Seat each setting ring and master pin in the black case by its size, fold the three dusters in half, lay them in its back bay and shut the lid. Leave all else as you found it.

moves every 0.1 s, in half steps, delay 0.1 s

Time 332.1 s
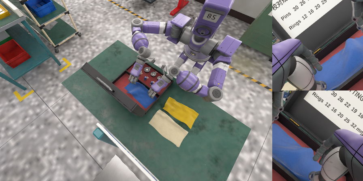C564 R499711378486596477451473417024t515527624i521567625m504567625r487567622e502675484 L529711352479596483575527561024t515473625i521434626m504434625r488433622e622691339

R503448506517500491500 L510446500513500483500
R505448507520500488500 L513448502513500481500e486452500
R507452507520500488500 L513452502513500483500
R507458505517500491500 L511458502512500486500
R505466505513500492500e503472481 L509466503510500488500e492482503
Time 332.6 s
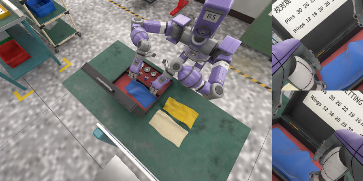C564 R500698380496600492449491414024t515527624i521567625m504567625r487567622e502668478 L532698352493600494577509563024t515473625i521434626m504434625r488433622e618680339

R503476504509500494500 L508476501507500491500e492480503
R502486502506500497500 L504484499505500493500
R502494502
hold
hold
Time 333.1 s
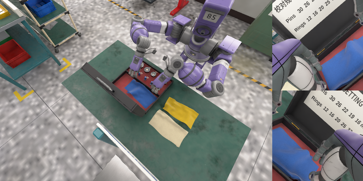C564 R502692381500600500449500414024t515527624i521567625m504567625r487567622e502663475 L534692353500600501577499563024t515473625i521434626m504434625r488433622e616675340

hold
Rt504502500i500504501m500501501
Rt527513498i501523501m500514504r500506501
Rt546532485i503549492m500540504r498527502
Rt546550469i504561479m500568489r496555493
Rt522558457i504547477m501564479r496566478
